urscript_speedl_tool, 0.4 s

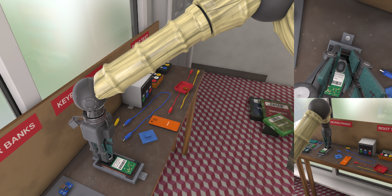R -153 514 403, 0 100 0, 41 0 91, 19. Camera 1343, -1 59 80, 100 2 0

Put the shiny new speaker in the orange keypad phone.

speedl(in_tool([0.000, -0.002, 0.005, -0.01, -0.01, 0.02]), a=5)
rq_move(220)
